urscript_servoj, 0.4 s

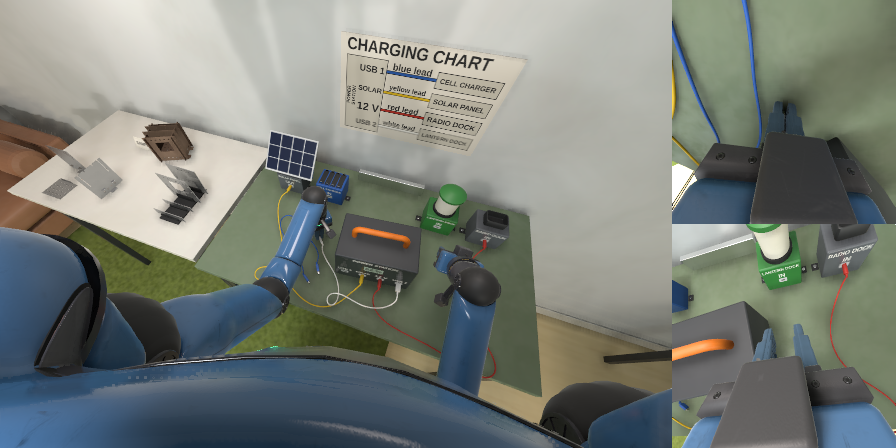R joints 4 -17 139 -2 -79 7, 449 -246 194, 67 -7 -74, -17 -98 -6, 28. L joints -7 19 75 0 -94 41, 549 155 14, 0 0 -100, 55 -84 0, 7. Torso joints 770. Base. Camera 99 12 829, 53 9 -84, 17 -99 0
servoj([0.0666, -0.2984, 2.4193, -0.0276, -1.3762, 0.1201]) # right
rq_move(179) # right
servoj([-0.1294, 0.3316, 1.3128, -0.0031, -1.6441, 0.7117]) # left
rq_move(237) # left
set_torso([0.770])
set_base([0.000, 0.000, 0.0000])

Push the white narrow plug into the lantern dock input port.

servoj([-0.1294, 0.3303, 1.3645, -0.0031, -1.6944, 0.7116]) # left
rq_move(255) # left
set_base([0.000, 0.000, 0.0002])
